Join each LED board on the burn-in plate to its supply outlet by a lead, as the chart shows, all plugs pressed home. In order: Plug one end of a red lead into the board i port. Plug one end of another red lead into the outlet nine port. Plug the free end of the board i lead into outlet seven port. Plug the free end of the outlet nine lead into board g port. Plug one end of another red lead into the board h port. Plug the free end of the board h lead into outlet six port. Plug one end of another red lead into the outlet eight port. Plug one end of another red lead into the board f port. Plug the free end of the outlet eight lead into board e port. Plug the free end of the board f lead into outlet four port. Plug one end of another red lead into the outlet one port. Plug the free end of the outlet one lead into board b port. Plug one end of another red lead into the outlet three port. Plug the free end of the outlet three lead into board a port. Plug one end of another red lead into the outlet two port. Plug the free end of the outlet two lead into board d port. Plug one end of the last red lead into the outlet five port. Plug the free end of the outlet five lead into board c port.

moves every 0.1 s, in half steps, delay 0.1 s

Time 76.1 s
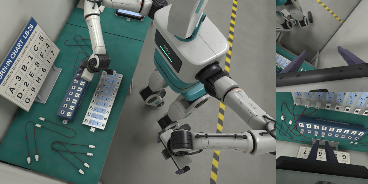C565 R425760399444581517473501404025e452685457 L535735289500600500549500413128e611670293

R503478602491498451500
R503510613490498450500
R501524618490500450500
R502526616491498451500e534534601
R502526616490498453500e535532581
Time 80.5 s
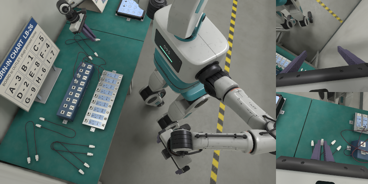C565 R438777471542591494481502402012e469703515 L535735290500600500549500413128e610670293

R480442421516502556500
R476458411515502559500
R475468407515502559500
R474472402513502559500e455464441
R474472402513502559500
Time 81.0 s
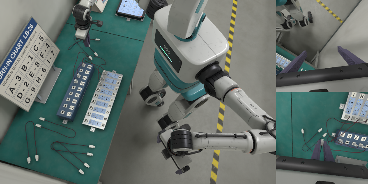C565 R431764448487599509477506403012e469698513 L535735290500600500549500413128e610670293

R474472405513502559500
R475484407511502560500
R476502408511500560500
R480536427511500554500
R487566453507500547500
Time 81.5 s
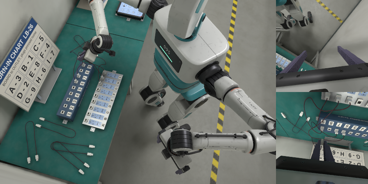C565 R425760424440578520473504404012e454690483 L535735290500600500549500413128e610670293

R494570476501500528500
R499558493
R500534503500500500500
R500512503
hold
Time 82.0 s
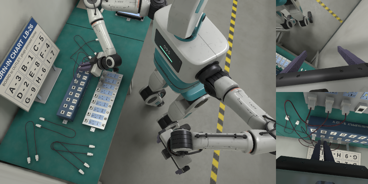C565 R423775417424561522473501404012e449699465 L535735290500600500549500413128e611670293

hold
R500506503
R500512503
R499516501
R499514499
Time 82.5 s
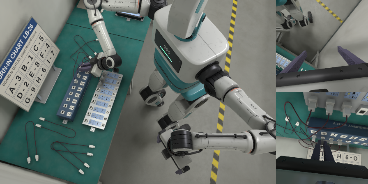C565 R423776418424562523472501404012e449700465 L535735290500600500549500413128e611670293

R500512500
R499516501
R499520501
R499522501
R499524501
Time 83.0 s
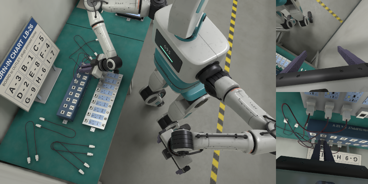C565 R423778417423560523472501404012e449702463 L536735290500600500549500413128e611670293

R499522501
hold
hold
hold
hold
R500508503
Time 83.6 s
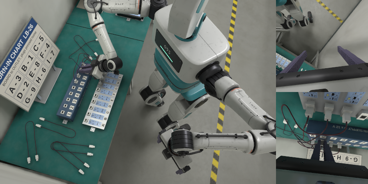C565 R423780417423560523472501404012e449703462 L536735290500600500549500413128e611670293

R501500501500498494513
R501498501
hold
hold
hold
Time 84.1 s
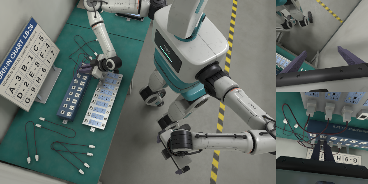C565 R423779418424561522473502404023e449702464 L535735290500600500549500413128e611670293

hold
R503498500
R517482495
R533460489499500499500
R533428489494500497500e504456504
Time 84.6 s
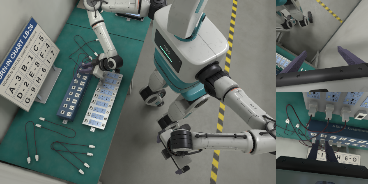C565 R426776417424562522473502404025e449701463 L535735290500600500549500413128e611670293

R522402494488502489500e513418532
R510396502473504476500e524416589
R502402511458506462500
R492422536454508455500
R484444563456508454500
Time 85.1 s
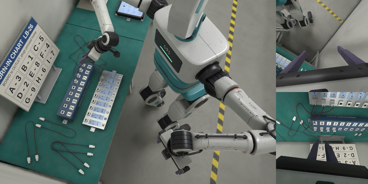C565 R430751418441580507469484406025e454685481 L535735290500600500549500413128e611670293

R480480580457510452500
R478512590460510450500
R475530592464512449500
R477534591466512447500
R480540588469512445500
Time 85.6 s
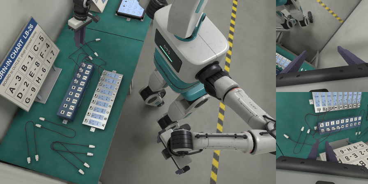C565 R425750441484596476448471420025e474698518 L535735290500600500549500413128e611670293

R483548583473512443500
R488564567476510444500
R493576549479508444500
R497580527484508450500
R501578507488508454500
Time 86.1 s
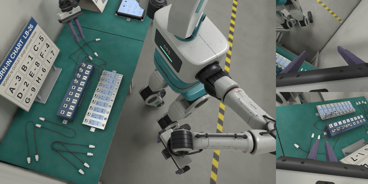C565 R421767459530582452428487432025e473703518 L535735290500600500549500413128e611670293

R504574499491504463500
R504566496495502480500
R503548497500502494500
R501522499
hold
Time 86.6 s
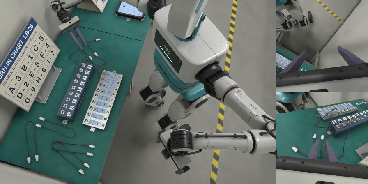C565 R422784459547570446425500434025e461711504 L535735290500600500549500413128e611670293

hold
hold
hold
R509500489
R520502477
R526504469
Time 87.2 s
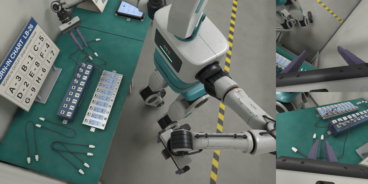C565 R423784458546571447424500434025e462711505 L535735290500600500549500413128e611670293

R526506466
R524516470
R521526476
R512532486
R505532493
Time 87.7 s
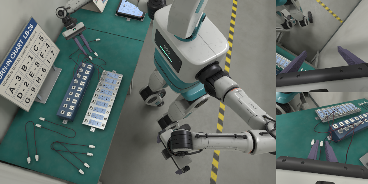C565 R430788450546571447425500434025e464711508 L535735290500600500549500413128e611670293

R501526499
R500518500
R500512500
R500510500
hold
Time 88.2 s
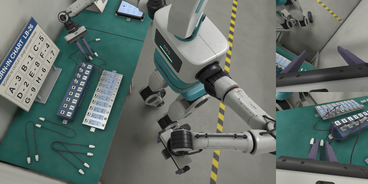C565 R431794449546571447425500434025e464714507 L535735290500600500549500413128e611670293

hold
R500500500500500500475
hold
hold
hold
hold
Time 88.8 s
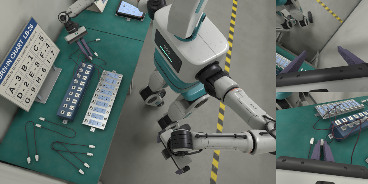C565 R431794449546571446424500434012e463714507 L535735290500600500549500413128e611670293

hold
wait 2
R500472500
R500440500501500504500
R500420497507498523500
R502410496512494540500
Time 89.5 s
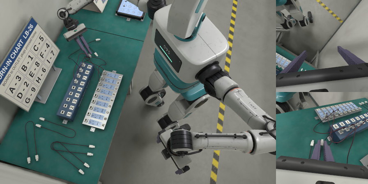C565 R431786449544573448425498434012e465711509 L535735290500600500549500413128e611670293

R507406478516490550500
R511412452520488555500
R517434426524488556500
R522462405527486557500e473474473
R522480394530484554500e440462436
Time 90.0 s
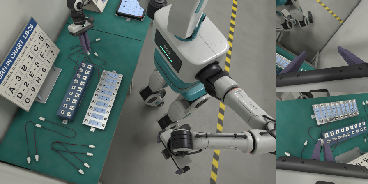C565 R433765439508593464436477426012e476704521 L535735290500600500549500413128e610670293

R523488391531486553500e421454404
R524492398533486548500
R522492402533488546500
R522502405536488543500e438466308
R526518409538490542500
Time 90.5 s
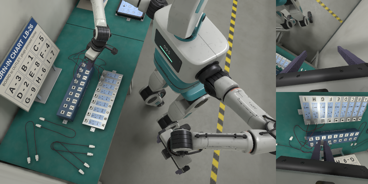C565 R440761408460592495462479410012e456691490 L535735290500600500549500413128e610670293

R528536421538490539500
R530562441538490536500
R530580462532492530500
R525576480518496516500e527540398
R516556491506498503500
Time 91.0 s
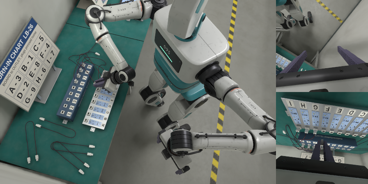C565 R447774392433572518472499404012e454695437 L535735290500600500549500413128e610670293

R507528499
hold
hold
hold
R501504499
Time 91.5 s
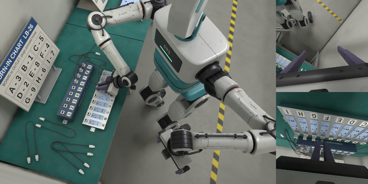C565 R449782391432571519473501404012e456698432 L535735290500600500549500413128e611670293

R501510499
R500514500
R500514500
R500512500
R500514500
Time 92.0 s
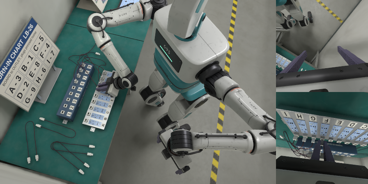C565 R449784391432571520473501404012e456700431 L535735290500600500549500413128e611670293

R500518500
R500524500
R500524500
R500520500
hold
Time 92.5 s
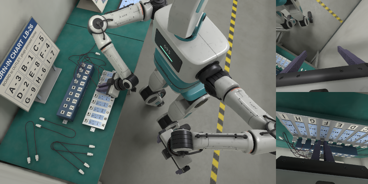C565 R449786391431570520473501404012e456702429 L536735290500600500549500413128e611670293

R500518500
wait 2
R500506500
R501498499499498496513
R501496499
hold
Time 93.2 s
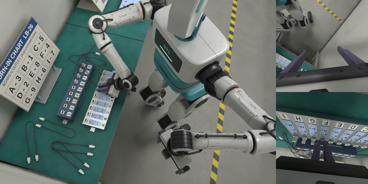C565 R449786391431570520473501404012e456702430 L535735290500600500549500413128e611670293

hold
hold
hold
hold
Re508478488
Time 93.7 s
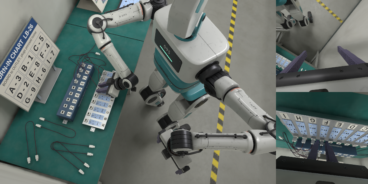C565 R449786390432571519474501404025e456701430 L535735290500600500549500413128e611670293

Re515452478
Re521448473
R501498499e524448473
R516482494500500497500e521454481
R533458489499500496500
